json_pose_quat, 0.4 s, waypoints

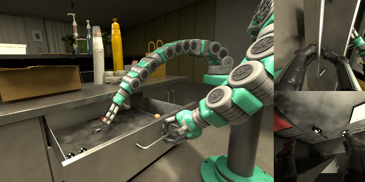R 970 14 79, 67 16 -73, -12 99 10, 126, tips 0 -75 146, 12 74 147, -12 74 147. L 746 291 89, 44 -63 -64, 31 -56 77, 0, tips 0 5 143, 12 -1 146, -12 0 145. Camera 933 715 363, -20 -96 -21, -98 21 -5
{"right": {"position": [0.970, 0.014, 0.079], "rotation": [0.362, -0.037, 0.929, 0.070], "gripper": 0.126, "thumb": [0.000, -0.075, 0.146], "index": [0.012, 0.074, 0.147], "middle": [-0.012, 0.074, 0.147]}, "left": {"position": [0.746, 0.291, 0.089], "rotation": [0.399, 0.872, 0.245, 0.142], "gripper": 0.000, "thumb": [0.000, 0.005, 0.143], "index": [0.012, -0.001, 0.146], "middle": [-0.012, 0.000, 0.145]}}

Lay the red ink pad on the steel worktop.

{"right": {"position": [1.002, 0.006, 0.047], "rotation": [0.363, -0.037, 0.928, 0.071]}, "left": {"position": [0.745, 0.293, 0.092], "rotation": [0.397, 0.873, 0.244, 0.143], "thumb": [0.000, -0.011, 0.134], "index": [0.012, 0.018, 0.136], "middle": [-0.012, 0.016, 0.136]}}
